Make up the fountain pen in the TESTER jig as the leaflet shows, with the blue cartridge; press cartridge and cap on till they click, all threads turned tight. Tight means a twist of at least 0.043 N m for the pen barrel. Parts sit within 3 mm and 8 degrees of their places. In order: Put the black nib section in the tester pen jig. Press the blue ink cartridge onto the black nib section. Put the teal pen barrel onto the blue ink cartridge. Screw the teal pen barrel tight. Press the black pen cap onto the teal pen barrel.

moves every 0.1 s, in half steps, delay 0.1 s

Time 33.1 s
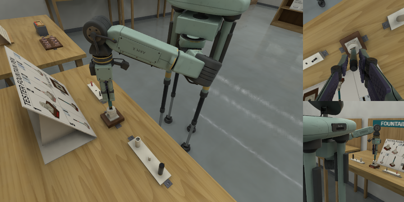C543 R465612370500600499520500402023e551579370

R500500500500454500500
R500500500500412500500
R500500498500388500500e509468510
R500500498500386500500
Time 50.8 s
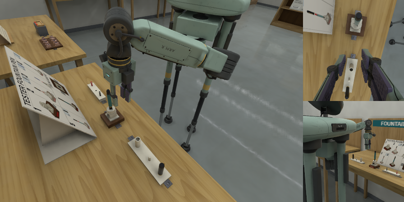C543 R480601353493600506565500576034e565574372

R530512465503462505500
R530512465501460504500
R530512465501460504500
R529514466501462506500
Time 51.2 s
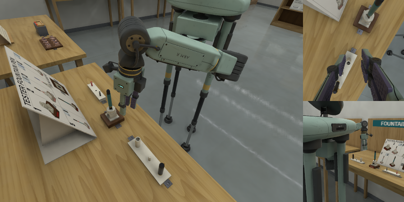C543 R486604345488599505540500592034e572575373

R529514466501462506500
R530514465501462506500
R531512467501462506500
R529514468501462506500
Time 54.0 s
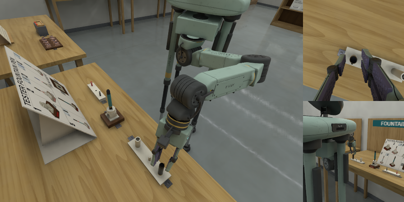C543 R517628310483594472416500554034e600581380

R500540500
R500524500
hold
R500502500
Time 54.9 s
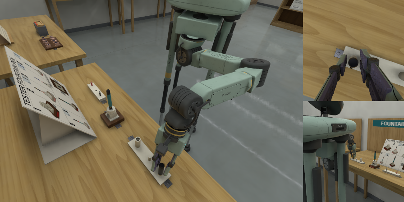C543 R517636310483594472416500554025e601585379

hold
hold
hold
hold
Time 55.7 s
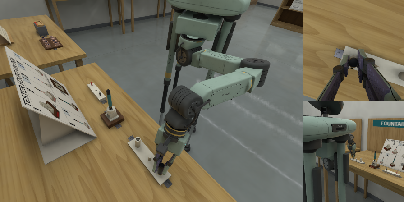C543 R517636310483595472416500554017e601585379

R500448500
R500448502
R492442508
R481438521
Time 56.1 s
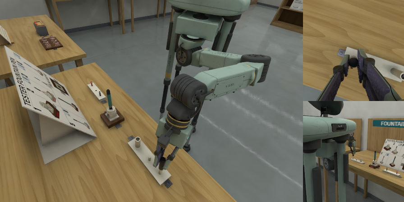C543 R517625310482594472416500554017e600580380

R463434540e484472502
R451438558e480486495
R440442571e474484494
R436450574e468494487
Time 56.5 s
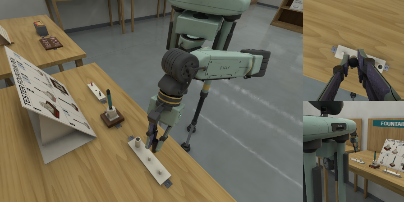C543 R509612319482594472416500554017e597575380

R431454577e462490487
R433458577e458484490
R431462579e453494485
R430464582e447494485
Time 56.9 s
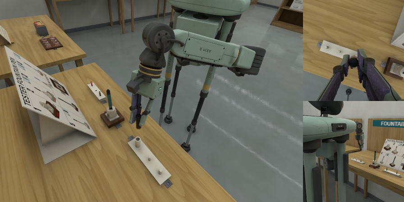C543 R495602336483594472416500554017e589572378

R431470579
R430470582
R430472582
R430476582e433484494
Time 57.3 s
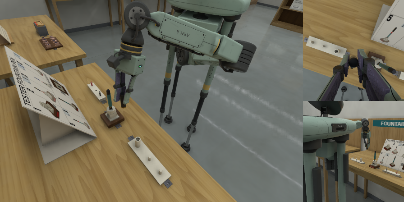C543 R481596352483594472415500553017e578569377

R436482574e431502489
R440488567e436502491
R455496551
R470504535
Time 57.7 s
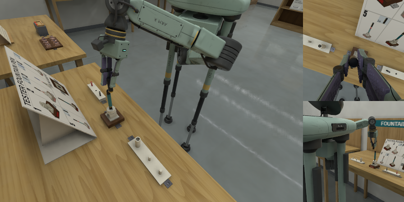C543 R468592367483594472416500554017e564566376

R486506518
R495502505500500502500
hold
hold
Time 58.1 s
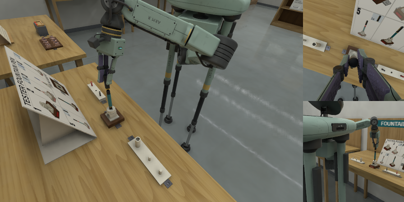C543 R465593371482594472415500553017e560565376

R500518500
R500534500
R500538498
R500528498
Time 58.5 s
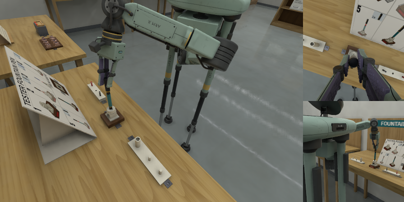C543 R465598371482594472416500553017e561567375

R500522498
R500520498
R500518498
hold
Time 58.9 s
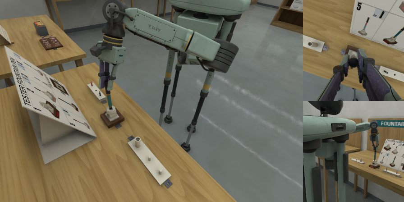C543 R465600371482594472416500554017e562568374

hold
R500510498
R500504500
R500502500
R500502500500500500517
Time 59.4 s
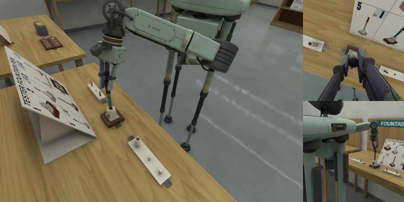C543 R465600371482594472415500553017e562568374

R500502498500500500500
hold
hold
hold
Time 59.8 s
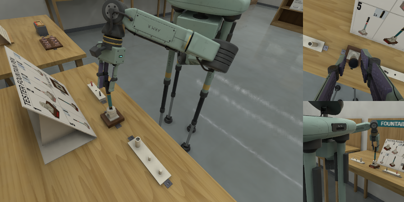C543 R465600370482594472416500553034e562568374

hold
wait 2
R504482509500500500540
R511464518500500500540
R520446532500500500540
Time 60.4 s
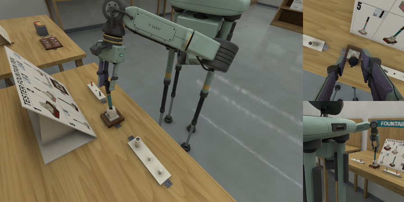C543 R466598371482594472416500554035e562568375

R527440543500500500540
R532440552500500500540
R532450552500500500540
R528462545502500500540
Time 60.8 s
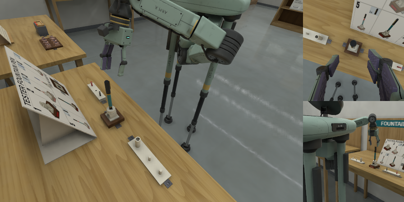C543 R471586380482594472415500553066e564561378

R521474534501500498540e504490507
R513488517501500498540
R504496507
R500500500500500500500
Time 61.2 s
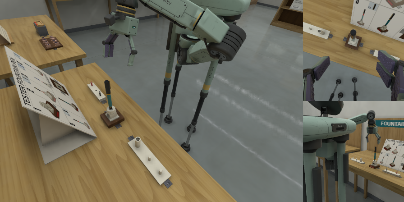C543 R475582386482594472416500554102e566559380

hold
hold
hold
hold
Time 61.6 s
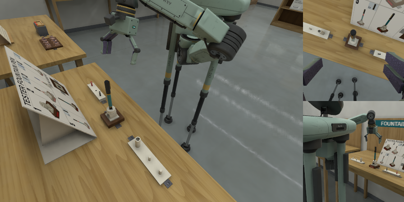C543 R475581386482594472416500554120e566559380

hold
hold
hold
hold
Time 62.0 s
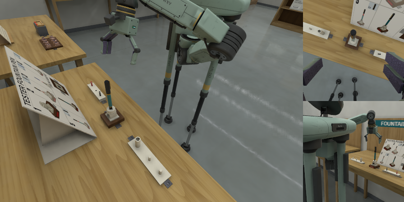C543 R475582386482594472416500554120e566559380

hold
hold
hold
hold
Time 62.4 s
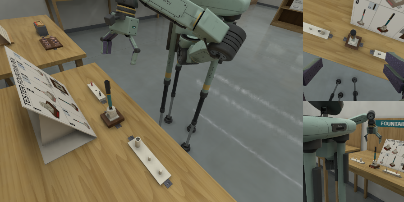C543 R475582386482594472416500554120e566559380

done
